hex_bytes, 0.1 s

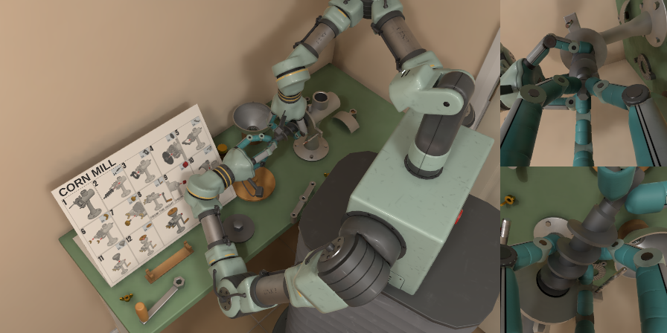R 106 1074 978, 3 99 15, -67 -9 74, 30, tips 0 -34 145, 15 10 142, -12 10 143. L 55 1068 914, 74 -1 67, 12 98 -13, 6, tips 0 11 146, 10 -6 146, -10 -6 146. Base. Camera 1227, 0 79 62, 100 0 0

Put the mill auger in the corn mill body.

80B7F97FB7FB7C77F676080081280381280A8097BF81A7FF8017FF7F5800800800FFF800800800800800800800800800800800800
